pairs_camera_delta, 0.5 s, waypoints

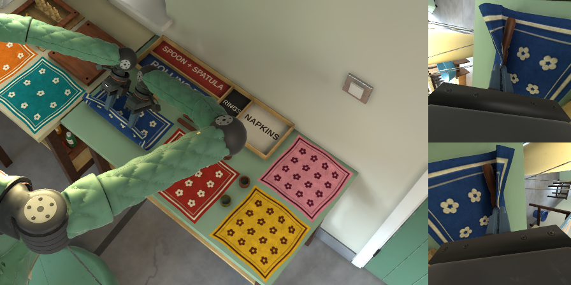R -307 -68 2029, -38 78 49, -51 26 -82, 2. L -399 -137 2066, -38 78 49, 52 -26 82, 2. Base. Camera 1809, 0 -47 -88

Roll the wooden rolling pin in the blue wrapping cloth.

R: position x=+9 y=-3 z=+17 rotation rx=-5.0 ry=-3.6 rz=+2.2 grip=-2 | L: position x=+9 y=-2 z=+15 rotation rx=-4.7 ry=-3.8 rz=+1.9 grip=-2 | base forward=+0 left=+0 turn_left=+0.0
